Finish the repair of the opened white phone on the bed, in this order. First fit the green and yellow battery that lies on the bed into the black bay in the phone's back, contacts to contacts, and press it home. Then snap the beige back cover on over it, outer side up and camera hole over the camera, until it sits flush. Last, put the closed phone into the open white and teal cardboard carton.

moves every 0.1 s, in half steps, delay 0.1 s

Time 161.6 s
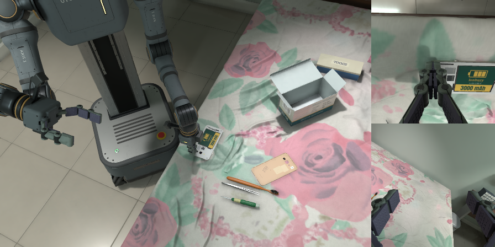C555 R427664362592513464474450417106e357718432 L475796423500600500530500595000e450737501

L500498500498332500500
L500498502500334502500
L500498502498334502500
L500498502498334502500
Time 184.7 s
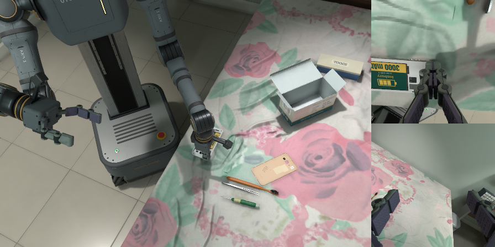C555 R427664362592513464474450417106e357718432 L488797416500600500465500406000e461734493

hold
L502502502500532500500
hold
hold
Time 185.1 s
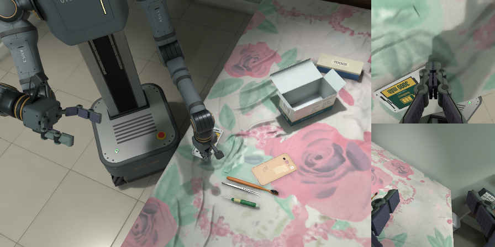C555 R427664362592513464474450417106e357718432 L488797416500600500417500444000e461734493

hold
L500498502
L500492502500492500500
L500492502500452500500
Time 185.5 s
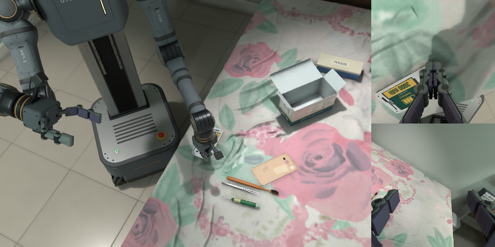C555 R427664362592513464474450417106e357718432 L488797416500600500416500445000e461734493

L500492502500402500500
L500494502500364500500
L500496502500344500500
L500498500500336500500
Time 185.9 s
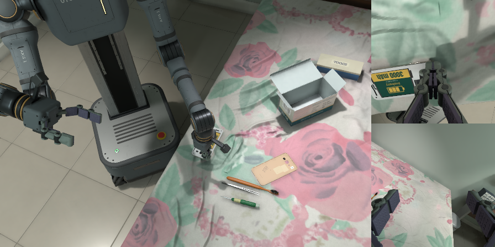C555 R427664362592513464474450417106e357718432 L488796416500600500452500412000e461734493

L500498500500334500500
L500498500500334500500
L500498502500334500500
L500498502500332500500
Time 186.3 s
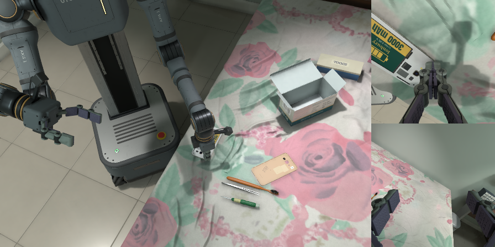C555 R427664362592513464474450417106e357718432 L488796416500600500527500404000e461734493

L500498502500332500500
L500498502500332500500
L498498502500332500500
L498498502500332500500
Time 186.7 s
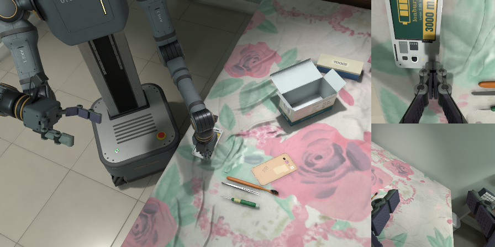C555 R427664362592513464474450417106e357718432 L488796416500600500596500472000e461734493

L498498500500332500500
L500498500498334500500
L500498500498334500500
L500498502498334500500
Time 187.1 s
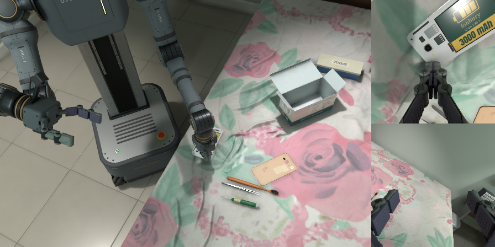C555 R427664362592513464474450417106e357718432 L488796416500600500582500557000e461734493

L500498502500332502500
L500498502500332502500
L500498502500332502500
L500498502500332500500
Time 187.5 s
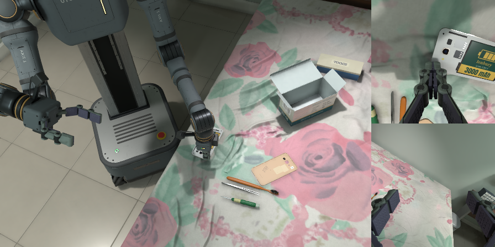C555 R427664362592513464474450417106e357718432 L488796416500600500506500600000e461734493

L500498502500332500500
L500498502500332500500
L500498500500332500500
L500498500500334500500
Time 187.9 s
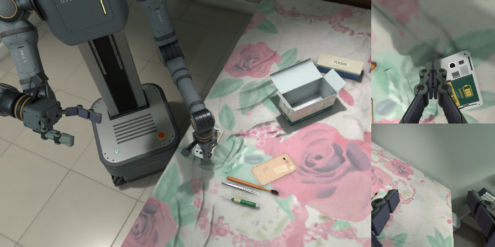C555 R427664362592513464474450417106e357718432 L488796416500600500426500567000e461734493

L500498500498342500500
L500504502498382500500
L498508502498438500500
L498508502500520500500
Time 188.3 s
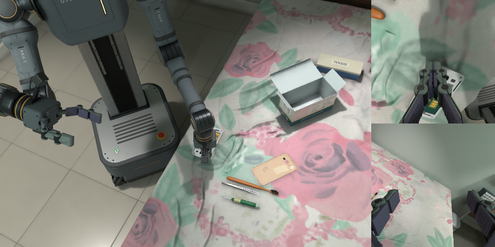C555 R427664362592513464474450417106e357718432 L488797416500600499400500496000e461734493

L498506502500588500500
L498504502500636500500
L500504502500658500500
L500504502500666500500
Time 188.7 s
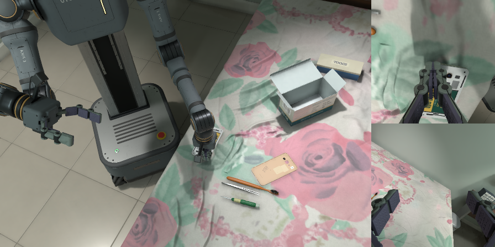C555 R427664362592513464474450417106e357718432 L488797416500600499407500536000e461734493

L500504502500668498500
L500504502500668498500
L500504502500670498500
L500504502502670498500
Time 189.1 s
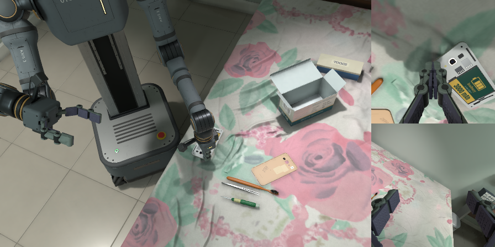C555 R427664362592513464474450417106e357718432 L488797416500600499458501591000e461734493

L500504502502670498500
L500504502500670500500
L502504502500670500500
L502504502500670500500
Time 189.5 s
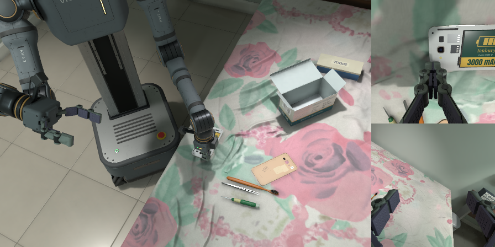C555 R427664362592513464474450417106e357718432 L488797416500600500555500584000e461734493

L502504500500670498500
L502504500500670498500
L500504500500670498500
L500504502500670498500
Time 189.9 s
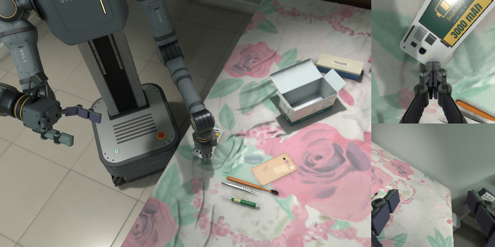C555 R427664362592513464474450417106e357718432 L488797416500600499600500509000e461734493

L500504502500670500500
L500504502500670500500
L502504502500670500500
L502504502500670498500
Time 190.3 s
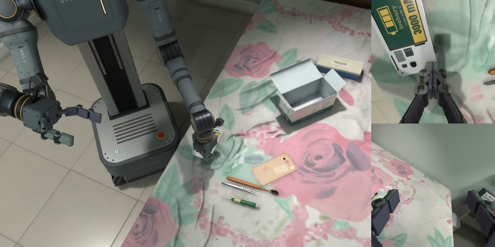C555 R427664362592513464474450417106e357718432 L488797416500600500569500428000e461734493

L502504502500670498500
L500504502500670498500
L500504502500670498500
L500504502500670500500
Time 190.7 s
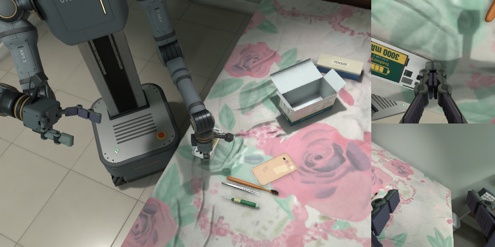C555 R427664362592513464474450417106e357718432 L488797416500600500487500401000e461734493

L502504502500662500500
L502504502500620500500
L502504502500572500500
hold
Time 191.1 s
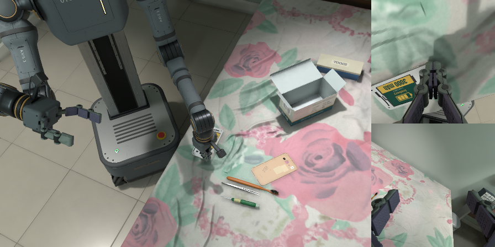C555 R427664362592513464474450417106e357718432 L488797416500600500421500439000e461734493

hold
hold
hold
L500498502
L500492502500492500500
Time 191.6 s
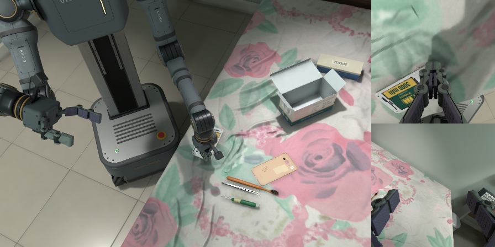C555 R427664362592513464474450417106e357718432 L488797416500600500416500445000e461734493

L500492500500452500500
L500492500500402500500
L500494502500364500500
L500496502500344500500
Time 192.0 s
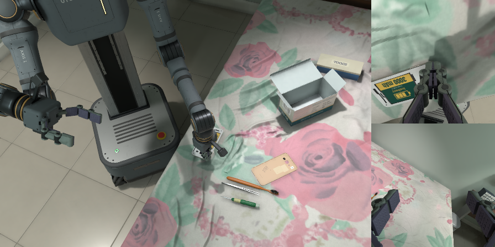C555 R427664362592513464474450417106e357718432 L488797416500600500435500424000e461734493

L500498502500336500500
L500498500500334500500
L500498500500334500500
L500498500500334500500
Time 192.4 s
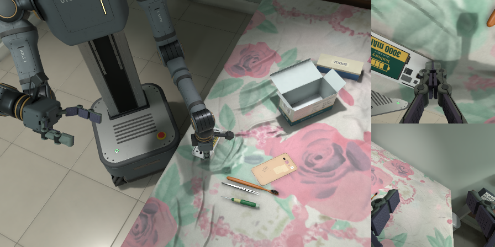C555 R427664362592513464474450417106e357718432 L488796416500600500516500401000e461734493

L500498502500332500500
L500498502500332500500
L498498502500332500500
L498498502500332500500
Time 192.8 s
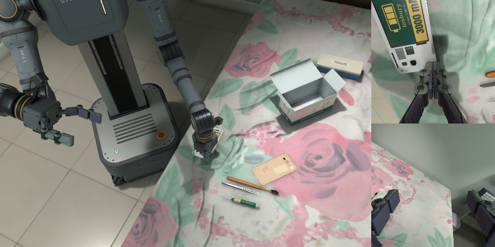C555 R427664362592513464474450417106e357718432 L488796416500600500587500451000e461734493

L498498502500332500500
L500498502500332500500
L500498500500334500500
L500498500498334500500
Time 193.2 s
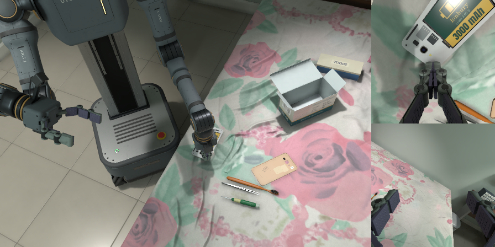C555 R427664362592513464474450417106e357718432 L488796416500600500593500538000e461734493

L500498500498334500500
L500498502498332500500
L500498502500332502500
L500498502500332502500
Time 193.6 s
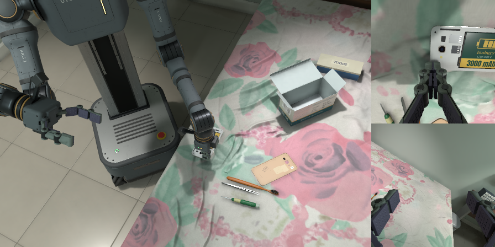C555 R427664362592513464474450417106e357718432 L488796416500600500528500596000e461734493

L500498502500332502500
L500498502500332500500
L500496502500332500500
L500498502500334500500
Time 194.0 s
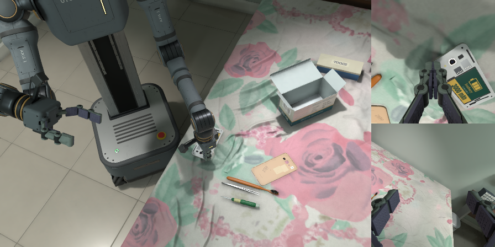C555 R427664362592513464474450417106e357718432 L488796416500600500443500582000e461734493

L500498500500334500500
L500500500500342500500
L500504500498382500500
L498508502498438500500
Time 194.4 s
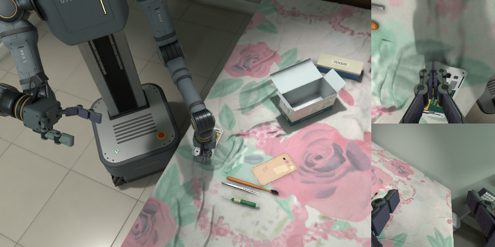C555 R427664362592513464474450417106e357718432 L488796416500600500400500509000e461734493

L498508502500518500500
L498504502500588500500
L500504502500636500500
L500504502500658500500
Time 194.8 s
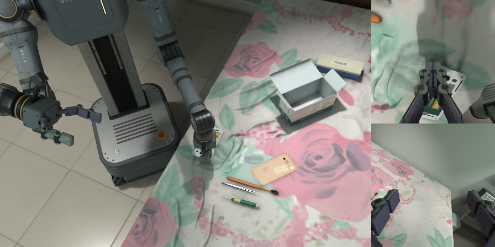C555 R427664362592513464474450417106e357718432 L488797416500600500401500516000e461734493

L500504502500666498500
L500504502500668498500
L500504502500670498500
L500504502500670500500
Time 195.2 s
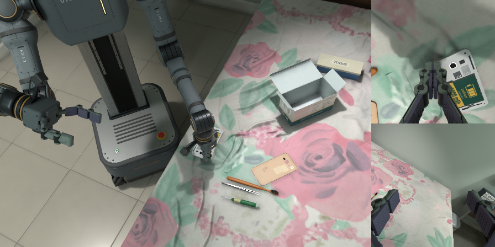C555 R427664362592513464474450417106e357718432 L488797416500600499449501586000e461734493

L500504502500670500500
L502504502500670500500
L502504502500670498500
L502504502500670498500
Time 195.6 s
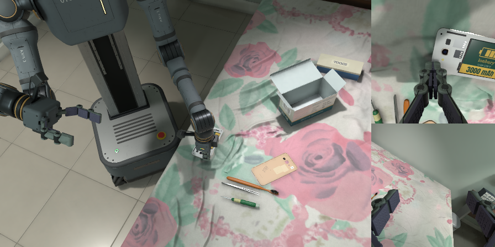C555 R427664362592513464474450417106e357718432 L488797416500600499535501594000e461734493

L502504502500670498500
L500504502500670498500
L500504502500670498500
L500502500500670498500
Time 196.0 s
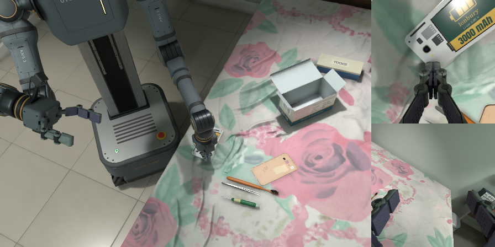C555 R427664362592513464474450417106e357718432 L488797416500600499595500531000e461734493

L500504500500670498500
L500504500500670498500
L502504502500670500500
L502502502500670500500
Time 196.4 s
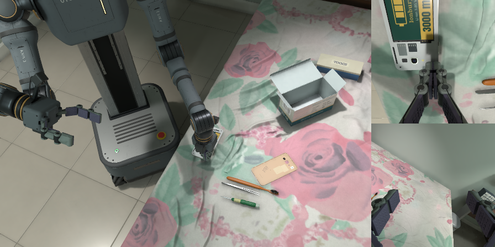C555 R427664362592513464474450417106e357718432 L488797416500600500584500445000e461734493

L502502500500670500500
L502502500500670498500
L500502500500670498500
L500502502500670498500
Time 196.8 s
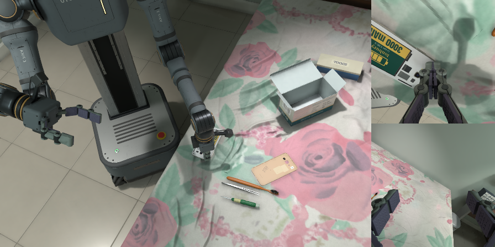C555 R427664362592513464474450417106e357718432 L488797416500600500509500400000e461734493

L500502502500670500500
L500502500500662500500
L500502500500620500500
hold
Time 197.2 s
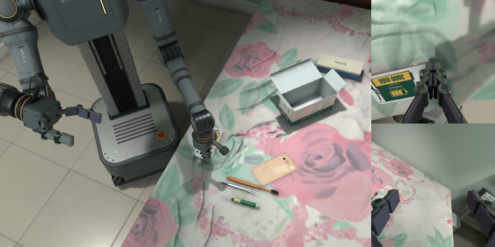C555 R427664362592513464474450417106e357718432 L488797416500600500430500429000e461734493

L498502500498532500500
hold
hold
hold
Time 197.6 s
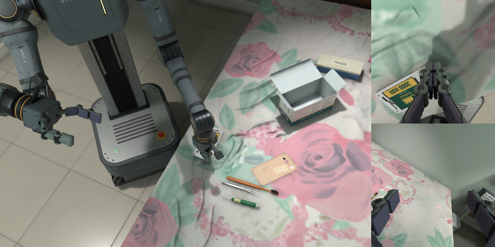C555 R427664362592513464474450417106e357718432 L489797416501600500417500445000e461734493

L498498500
L500492498500494502500
L500492498500452502500
L500492498500404500500
L500494502500364500500
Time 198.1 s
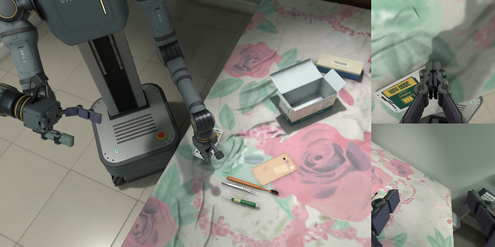C555 R427664362592513464474450417106e357718432 L489797416500600499419500441000e461734493

L500496502500344500500
L500498502500336500500
L500498502500334500500
L500498500500332500500
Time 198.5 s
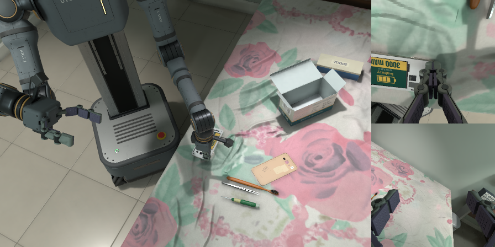C555 R427664362592513464474450417106e357718432 L489796416500600500472500404000e461734493

L500498502500332500500
L500498500500332500500
L500498502498332500500
L500498502498332500500
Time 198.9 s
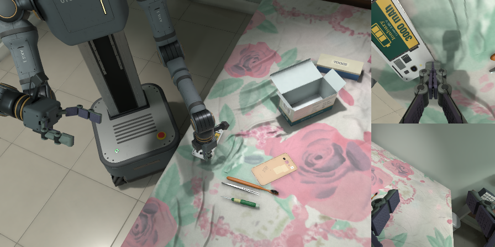C555 R427664362592513464474450417106e357718432 L489796416500600500566500425000e461734493

L498498502498334502500
L498498502500334502500
L500498500500334502500
L500498500500332500500
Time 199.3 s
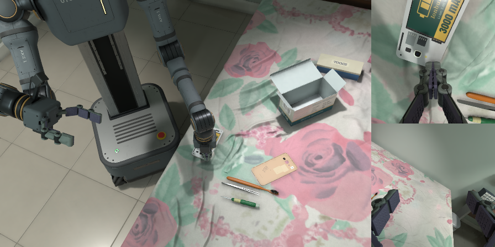C555 R427664362592513464474450417106e357718432 L488796416500600499600500505000e461734493

L500498500500332500500
L500498502500332500500
L500498502500332500500
L500498502500332500500
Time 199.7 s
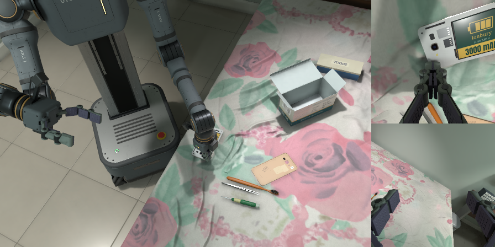C555 R427664362592513464474450417106e357718432 L489796416500600500558500581000e461734493

L500498502498332500500
L498498502498334500500
L498498502498334500500
L500498502500334502500
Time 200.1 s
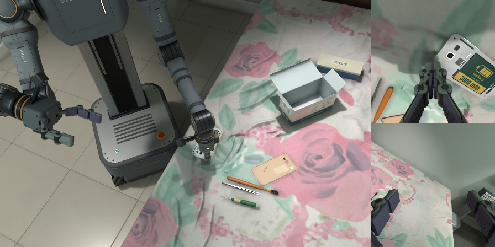C555 R427664362592513464474450417106e357718432 L489796416500600500473500596000e461734493

L500498500500332502500
L500498500500332500500
L500498500500340500500
L498504502500382500500
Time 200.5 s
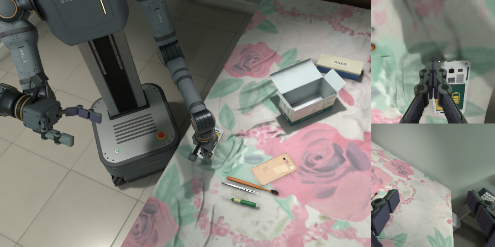C555 R427664362592513464474450417106e357718432 L489796416500600500408500539000e461734493

L500508502498438500500
L500510502498520500500
L500506502500588500500
L500504502500636500500
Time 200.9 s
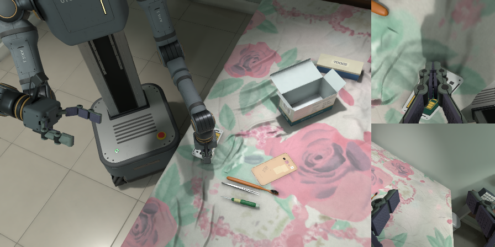C555 R427664362592513464474450417106e357718432 L489797416500600500400500495000e461734493

L500504502500658498500
L500504502500666498500
L500504502500668498500
L500504502500668500500
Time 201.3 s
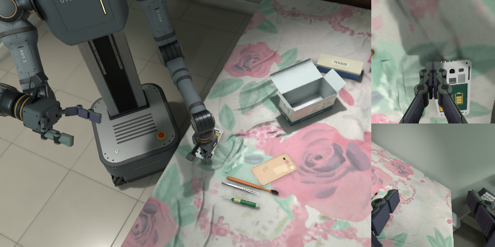C555 R427664362592513464474450417106e357718432 L488797416500600499423501564000e461734493

L502504502500670500500
L502504502500670500500
L502504502500670498500
L502504502500670498500
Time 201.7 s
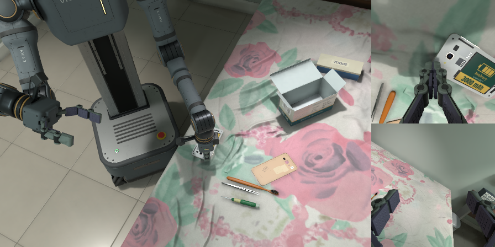C555 R427664362592513464474450417106e357718432 L488797416500600499502501600000e461734493

L502504502500670498500
L502504502500670498500
L502504502500670498500
L502504500500670498500
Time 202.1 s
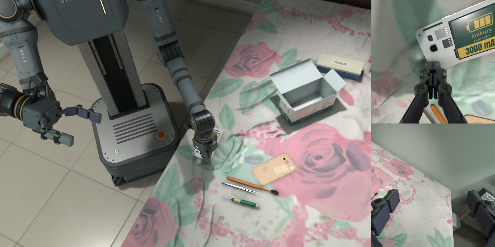C555 R427664362592513464474450417106e357718432 L488797416500600499572501569000e461734493

L502502500500670498500
L502502500500670498500
L502502500500670498500
L502502500500670500500
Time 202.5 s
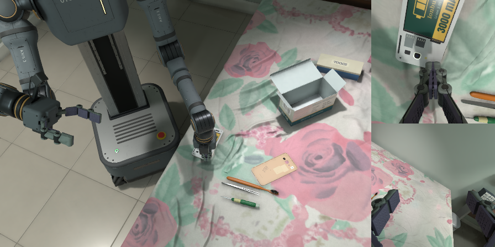C555 R427664362592513464474450417106e357718432 L488797416500600500597500476000e461734493

L500502500500670500500
L500502500500670500500
L500502500498670500500
L500502500498670500500
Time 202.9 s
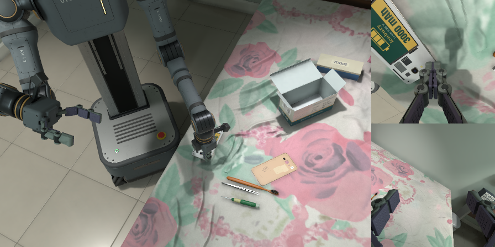C555 R427664362592513464474450417106e357718432 L488797416500600500542500409000e461734492

L500502500498670500500
L500502500500670500500
L500502500500662498500
L500502500500620500500
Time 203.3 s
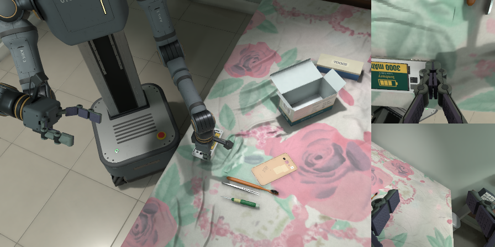C555 R427664362592513464474450417106e357718432 L489797416500600500455500411000e461734492

L498502500498572500500
hold
hold
hold
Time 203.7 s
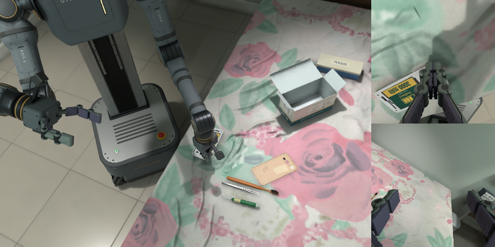C555 R427664362592513464474450417106e357718432 L489797416500600500417500444000e461734492

hold
L498498500
L498492500500492500500
L498492500500452500500
L500492500500402500500
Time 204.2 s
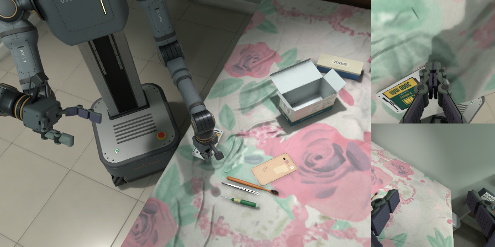C555 R427664362592513464474450417106e357718432 L489797416500600500416500445000e461734493

L500494500500364500500
L500496500500344500500
L500498502500336500500
L500498502500334500500
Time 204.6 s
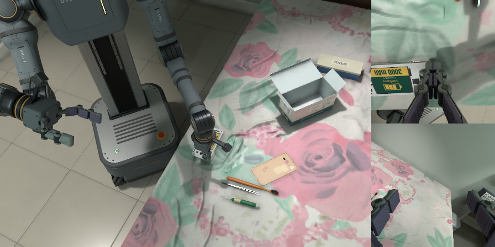C555 R427664362592513464474450417106e357718432 L489796416500600500462500408000e461734492

L500498502498332500500
L500498502498332500500
L500498502498332500500
L500498502500334502500
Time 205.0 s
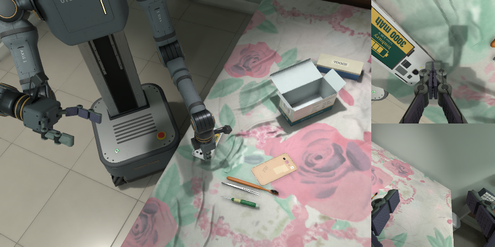C555 R427664362592513464474450417106e357718432 L489796416500600500548500412000e461734493

L500498500500334502500
L500498500500334502500
L500498500500332500500
L500498502500332500500
